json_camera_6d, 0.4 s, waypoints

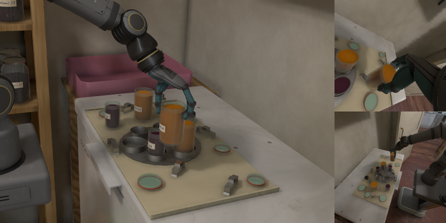R 13 0 999, -5 92 39, 96 15 -24, 53, tips 13 7 105, 18 72 105, 3 72 105. Base. Camera 562, 5 -92 -39
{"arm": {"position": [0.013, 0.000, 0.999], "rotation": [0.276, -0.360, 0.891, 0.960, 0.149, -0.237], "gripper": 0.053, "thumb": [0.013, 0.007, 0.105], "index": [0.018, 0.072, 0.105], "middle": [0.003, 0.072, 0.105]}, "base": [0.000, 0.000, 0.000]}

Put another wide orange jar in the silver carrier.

{"arm": {"position": [-0.053, -0.057, 1.067], "rotation": [0.150, -0.375, 0.915, 0.987, 0.106, -0.118], "gripper": 0.038, "thumb": [0.015, 0.037, 0.099], "index": [0.017, 0.052, 0.103], "middle": [0.004, 0.061, 0.103]}, "base": [0.000, 0.000, 0.000]}
